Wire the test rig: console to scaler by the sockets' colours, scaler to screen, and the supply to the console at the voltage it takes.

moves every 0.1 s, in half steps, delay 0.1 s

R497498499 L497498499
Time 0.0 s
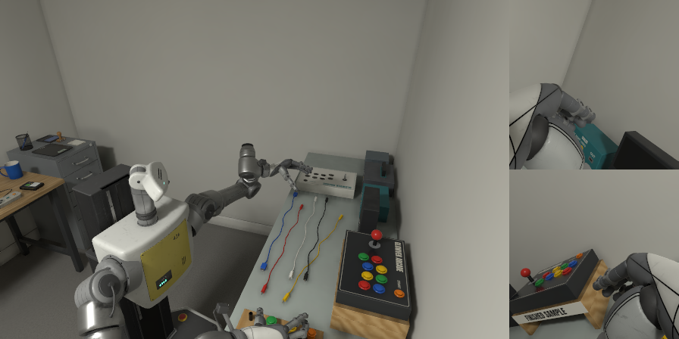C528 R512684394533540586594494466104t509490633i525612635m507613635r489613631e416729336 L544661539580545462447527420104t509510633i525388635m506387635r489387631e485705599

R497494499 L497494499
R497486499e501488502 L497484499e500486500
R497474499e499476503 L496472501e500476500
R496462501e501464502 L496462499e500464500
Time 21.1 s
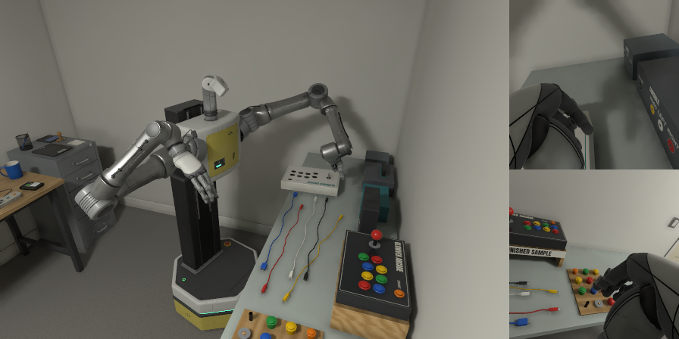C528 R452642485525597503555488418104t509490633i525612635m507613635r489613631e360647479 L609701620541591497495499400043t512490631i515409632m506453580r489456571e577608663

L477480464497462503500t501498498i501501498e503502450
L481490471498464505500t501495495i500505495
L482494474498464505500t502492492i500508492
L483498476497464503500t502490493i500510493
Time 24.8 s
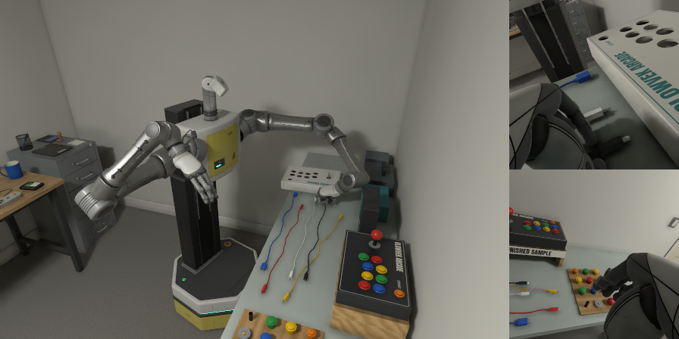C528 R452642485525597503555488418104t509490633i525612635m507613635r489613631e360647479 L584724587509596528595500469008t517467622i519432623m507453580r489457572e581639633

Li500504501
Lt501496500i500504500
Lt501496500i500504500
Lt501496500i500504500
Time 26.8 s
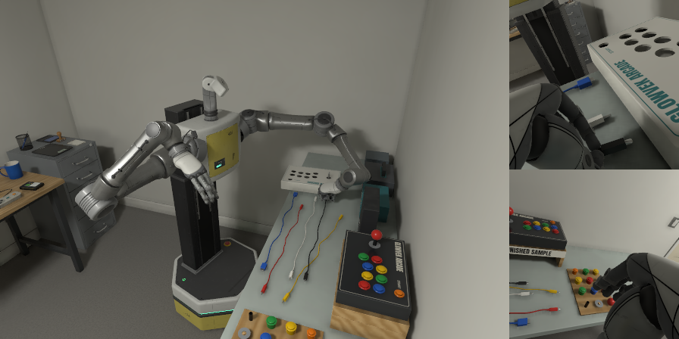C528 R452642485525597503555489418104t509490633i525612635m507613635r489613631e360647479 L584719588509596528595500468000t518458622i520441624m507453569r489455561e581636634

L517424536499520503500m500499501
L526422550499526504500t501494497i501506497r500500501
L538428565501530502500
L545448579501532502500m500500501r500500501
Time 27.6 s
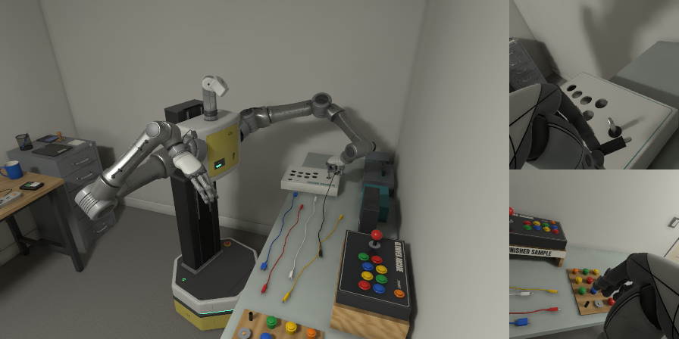C528 R452642485525597503555489418104t509490633i525612635m507613635r489613631e360647479 L601697615516597520574502432000t518458622i519441624m507452571r489455564e580618654

L556500597501532502500m500500502
L556500597501532502500r500500501
L556500597501532502500
L556500597500532500500
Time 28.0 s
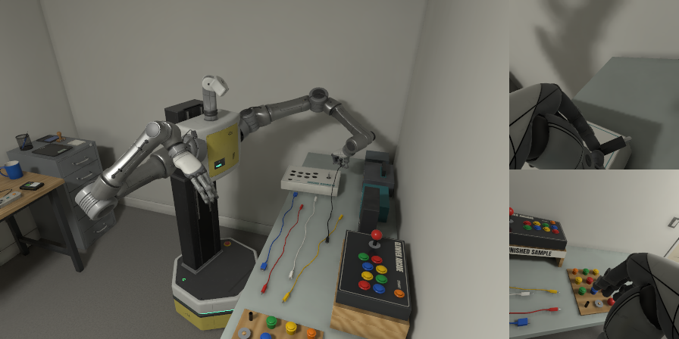C528 R452642485525597503555488418104t509490633i525612635m507613635r489613631e360647479 L613697636518597515556503417000t518458622i519441624m507452573r489455565e578614668

L556500597498534501500
L556498597499534503500
L554498598501532502500e479490550
L556500597500532500500
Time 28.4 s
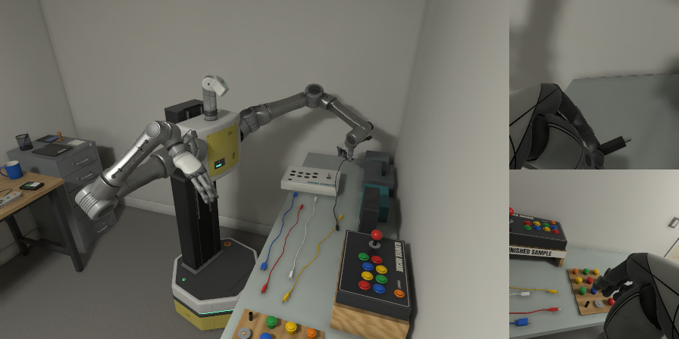C528 R452642485525597503555488418104t509490633i525612635m507613635r489613631e360647479 L626697656519598509533503406000t518458622i519441624m507452573r489455565e574613681

L555500595500532500500
L554502593500532500500
L553506589498534501500
L546512583498534501500
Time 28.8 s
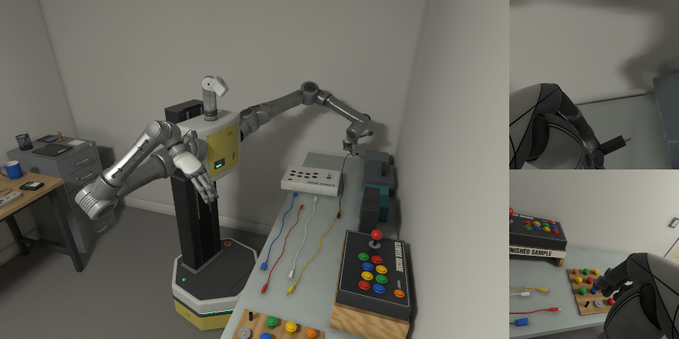C528 R452641485525597503555488418104t509490633i525612635m507613635r489613631e360647478 L638698676519598504510502401000t518458622i519441624m507452573r489455565e569612693

L540518571500534500500
L533526556500532500500
L525532542498528501500
L519542529500524500500
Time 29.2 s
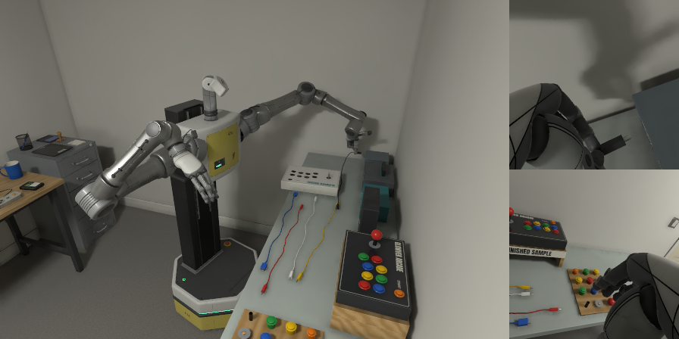C528 R452641485525597503555488418104t509490633i525612635m507613635r489613631e360647478 L646703689517598499486501401000t518458622i519441624m507452573r489455565e565614700

L512546517499518498500
L507544508499512498500
L503538503500508500500e512512485
L502532499500506500500
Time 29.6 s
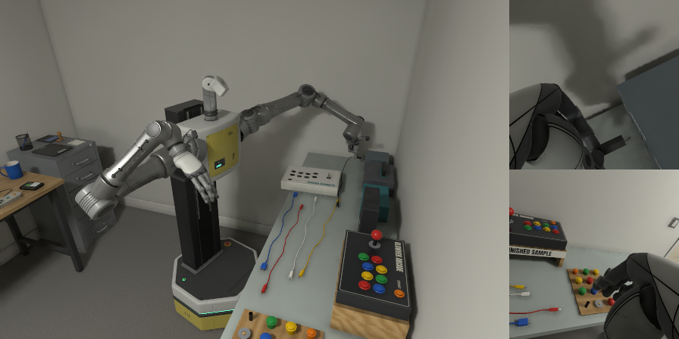C528 R452641485525597503555488418104t509490633i525612635m507613635r489613631e360647478 L649713692517599496474501403000t518458622i519441624m507452573r489455565e566618701

L501524497
L500514500r500500499
L498502501t500495498m500500499
Lm500500498r500499498
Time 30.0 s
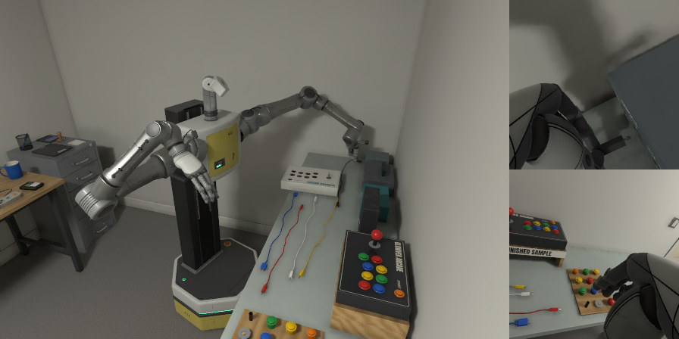C528 R453641485525597503555488418104t509490633i525612635m507613635r489613631e360647478 L649717692517599496472501404000t518458622i519441624m507452573r489455565e568620699

hold
hold
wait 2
L499496498
hold
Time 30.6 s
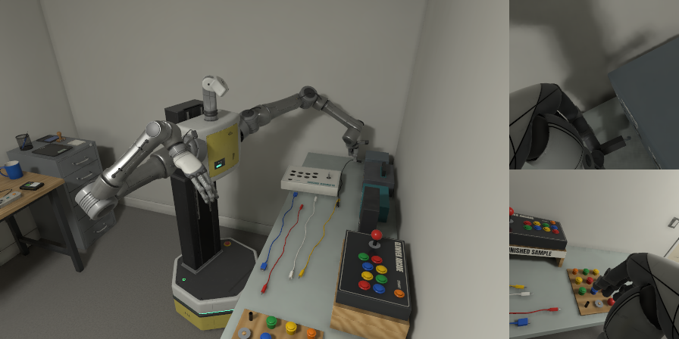C528 R452642485525597503555488418104t509490633i525612635m507613635r489613631e360647478 L649717692517599496472501404000t518458622i519441624m507452571r489454563e568619699

hold
hold
L498498501499502496500
L498496501498504494500
L498496501498504494500
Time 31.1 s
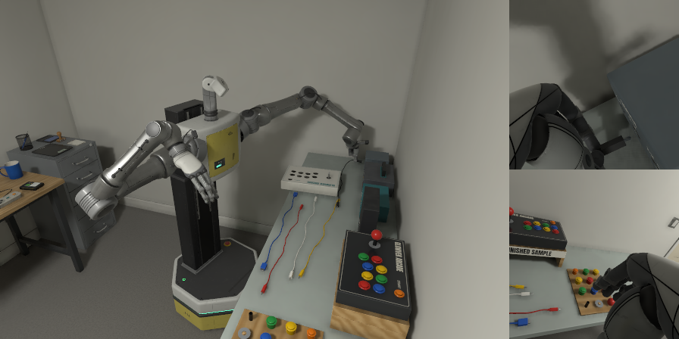C528 R452642485525597503555488418104t509490633i525612635m507613635r489613631e360647478 L650717692518598495472501404000t518458622i519441624m507452571r489454563e567619699

L496496501498502494500
L498496501497502492500
L498496501497504492500
L497498499497504492500
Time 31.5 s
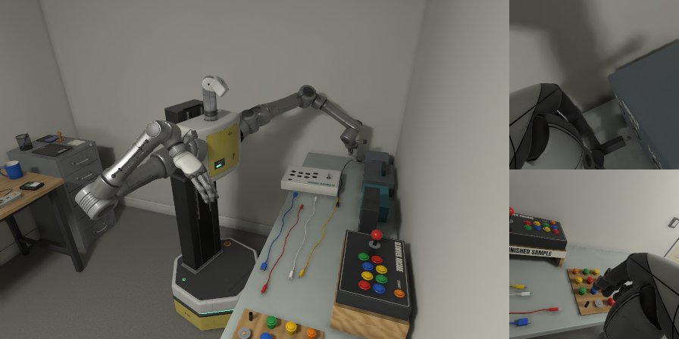C528 R452641485525597503555488418104t509490633i525612635m507613635r489613631e360647478 L650717692521598494470501405000t518458622i519441624m507452571r489454563e566619701

L498496501497502492500
L498496501497502492500
L500496500498504494500
L502498499499502496500
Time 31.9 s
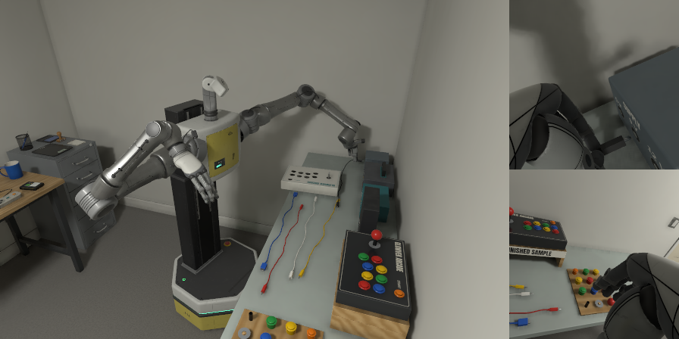C528 R452641485525597503555488418104t509490633i525612635m507613635r489613631e360647478 L650716692527596491467500405000t518458622i519441624m507452571r489454563e565618703

L504498499499502496500
L506498498
L506496498
L505496496
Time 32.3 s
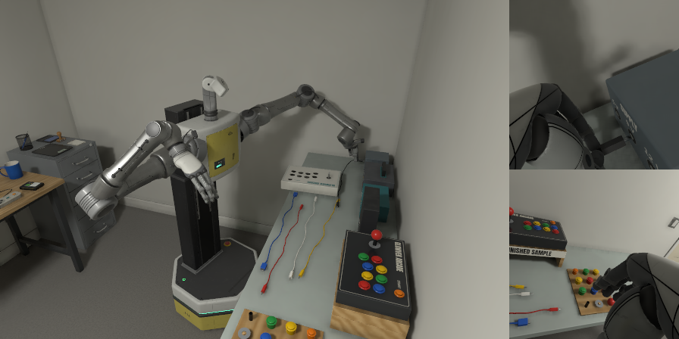C528 R452642485525597503555488418104t509490633i525612635m507613635r489613631e360647478 L651716691529595490466500406000t518458622i519441624m507452571r489454563e564618703

L506498498
hold
Lt501494498m500500499r500500499
hold
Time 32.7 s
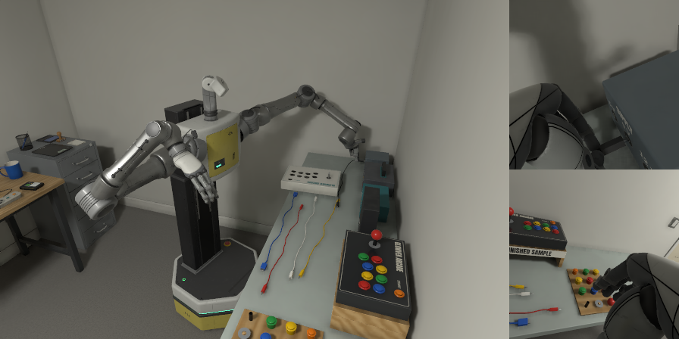C528 R452641485525597503555488418104t509490633i525612635m507613635r489613631e360647478 L652716691529595490466500406000t518458622i519441624m507452571r489454563e565619702

Lm499500500
Lm500500501r500501501
L503498497m500500502r500501502
L507498495m500500502
L509498495
L511496494r500500501
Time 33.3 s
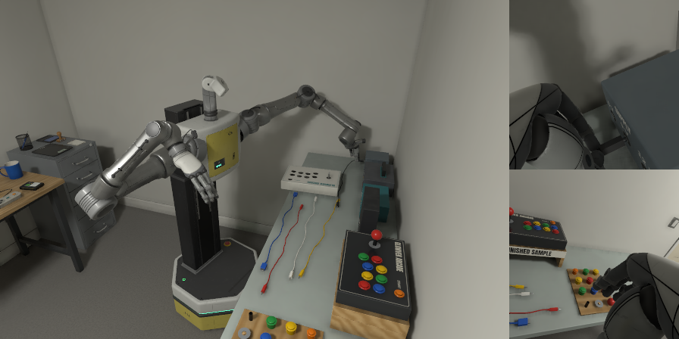C528 R452641485525597503555488418104t509490633i525612635m507613635r489613631e360646478 L653716691529595490466500406000t518458622i519441624m507452572r489455564e565619702

L514496493
L513498493
L511498494
hold
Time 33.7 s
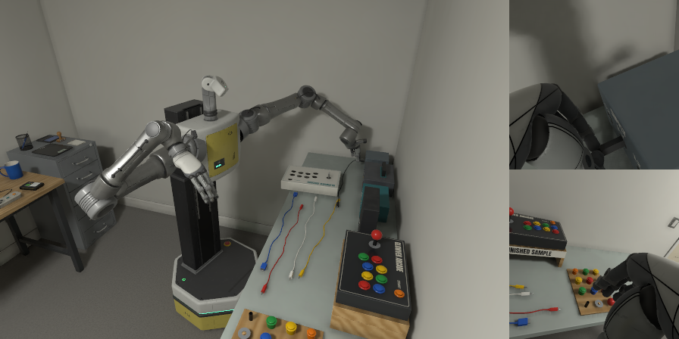C528 R452641485525597503555488418104t509490633i525612635m507613635r489613631e360646478 L654716690529595490466501406000t518458622i519441624m507453572r489455565e566619701

hold
L507498495
L503498497m500500501
L501498497t500497499i500502498m500500502r500501502
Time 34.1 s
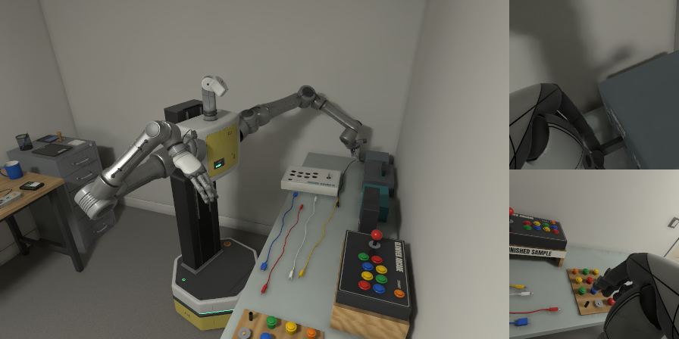C528 R452642485525597503555488418104t509490633i525612635m507613635r489613631e360646478 L654716690529595490466501406000t518458622i519441624m507453572r489455565e566619701

L499498498t499504500i499495500m500500505r500501504
L499498498t499509500i499491500m500500506r500501506
L497498499t499509500i499491500m500500506
L494498500m500500502
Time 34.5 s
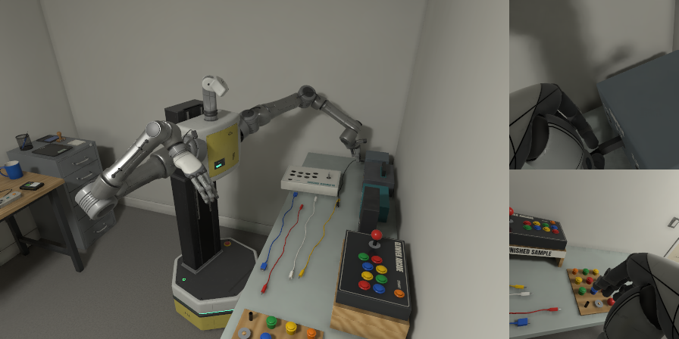C528 R452642485525597503555488417104t509490633i525612635m507613635r489613631e360646479 L654716690529595490466500406003t517464622i518435624m507453578r489457570e566619701

L492494503m500500501
L492482503
L494472502
L491458503
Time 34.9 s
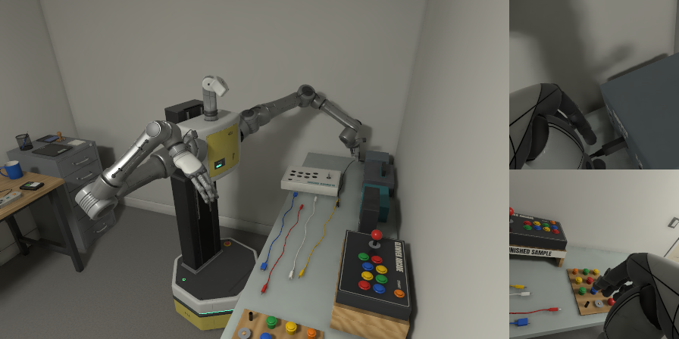C528 R452641485525597503555488417104t509490633i525612635m507613635r489613631e360647478 L653714690529595490466500406009t517467622i518431624m507453580r489457571e565618702

L484450497500502500500
L470460477500514500500
L460480448497528499500
L456494429497534499500
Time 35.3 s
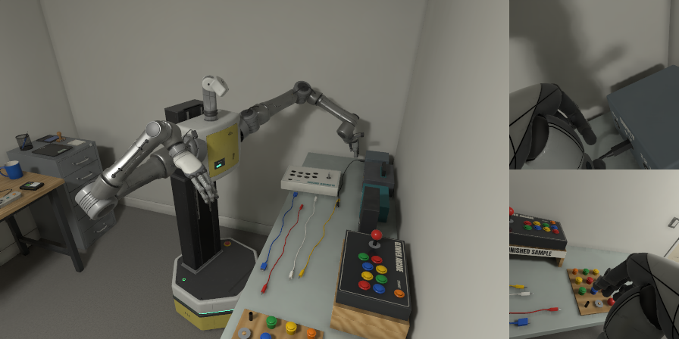C528 R452641485525597503555488418104t509490633i525612635m507613635r489613631e360647478 L650706688529595488462500408009t517467622i518431624m507453580r489457571e560614708

L452500419497536499500e487488511
L448500412496538499500e491488505
L446500409496538501500
L446500409498536501500
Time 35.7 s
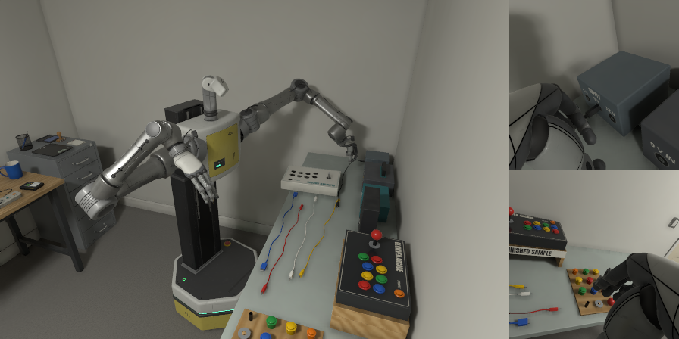C528 R452642485525597503555489418104t509490633i525612635m507613635r489613631e360646478 L638706668525594478436499423009t517467622i518431624m507453580r489457571e557612711

L446500409497536499500
L446500409496538499500
L446500409496538499500
L446500409496538499500
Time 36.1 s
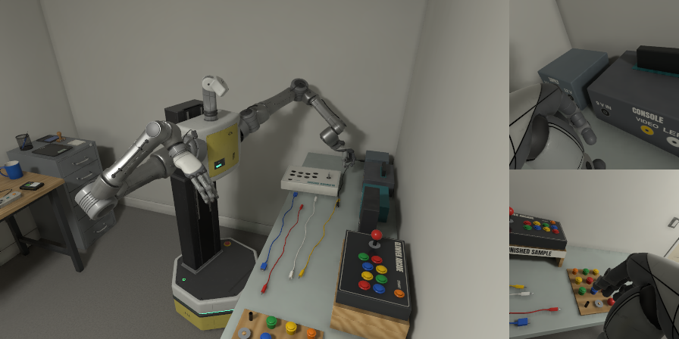C528 R452642485525597503555488418104t509490633i525612635m507613635r489613631e360646478 L626706648518594470417499444009t517467622i518431624m507453580r489457571e557611710

L448498408496538499500e517496477
L448500408496536499500e521494469
L448500408496536499500e523496469
L446500409497538499500e525500463
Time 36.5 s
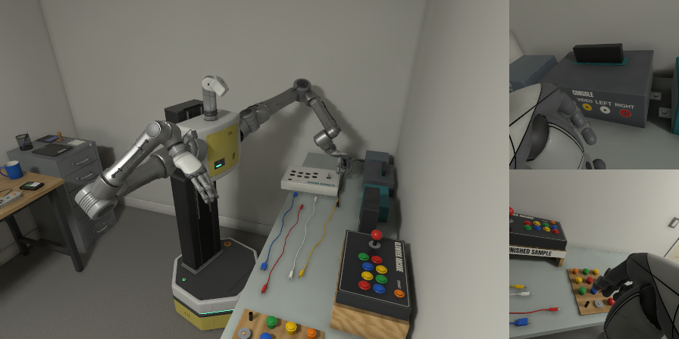C528 R452642485525597503555488418104t509490633i525612635m507613635r489613631e360646478 L616706630511593465406499466009t517467622i518431624m507453580r489457571e560611706

L446500409497538499500e526500461
L450504412496536501500e527502456
L453506415496534499500e529502449
L457510422497534499500
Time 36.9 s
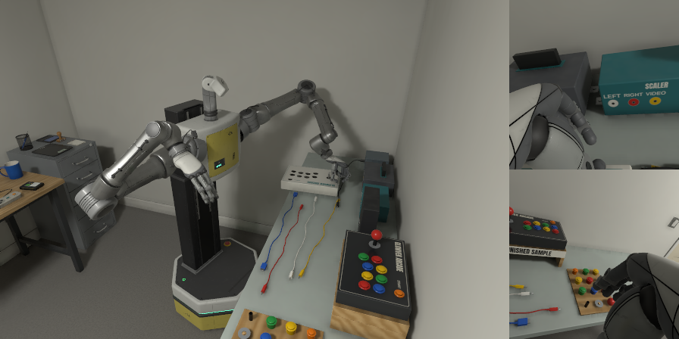C528 R452642485525597503555488418104t509490633i525612635m507613635r489613631e360647478 L603707607500592462400499497009t517467622i518431624m507453580r489457571e566611697

L460514429497532499500
L463516439496528499500
L469518447496524501500
L478516461498520501500
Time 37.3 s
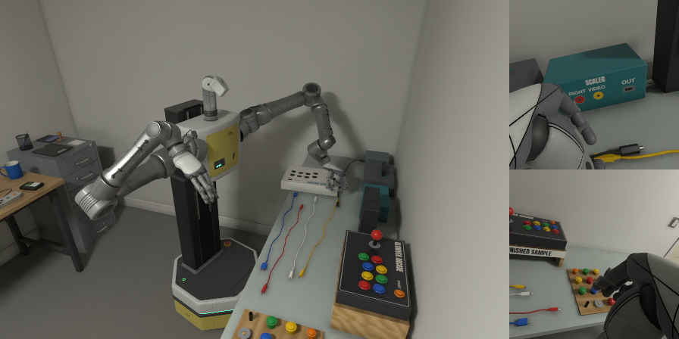C528 R452642485525597503555488418104t509490633i525612635m507613635r489613631e360646478 L594711592492592461402499519009t517467622i518431624m507453580r489457571e572612687

L484512474497514499500
L492504490497506499500
hold
L499498503
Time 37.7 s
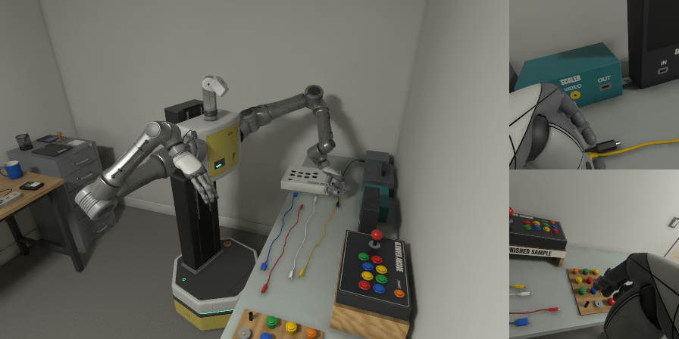C528 R452642485525597503555488418104t509490633i525612635m507613635r489613631e360647478 L592713587489591461404500528009t517467622i518431624m507453580r489457571e574615683

L500498500500500500500
hold
hold
hold
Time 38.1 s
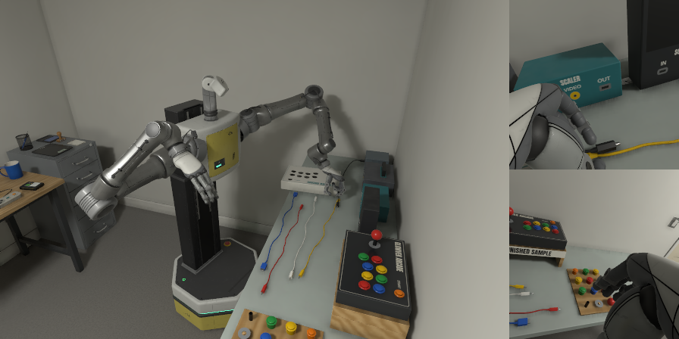C528 R452642485525597503555488418104t509490633i525612635m507613635r489613631e360647479 L592713586489591461404500528009t517467622i518431624m507453580r489457571e574614682

hold
L499500504
hold
hold
L499498503
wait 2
L506508492500502500500
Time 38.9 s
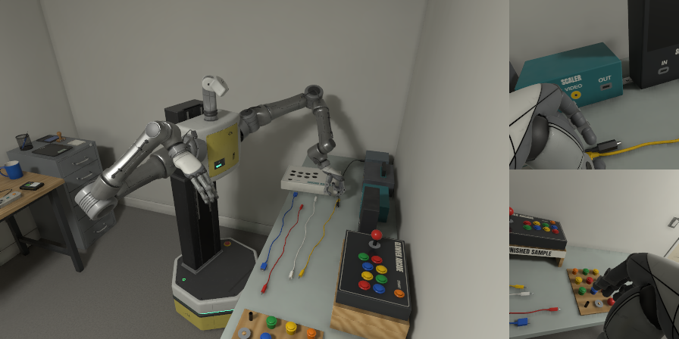C528 R452642485525597503555488418104t509490633i525612635m507613635r489613631e360647478 L592713587489591461404500528009t517467622i518431624m507453580r489457571e574614683

L513516483500504500500
L517524477500504500500
L521530476500504500500e516516460
L517530481500504500500e513516466
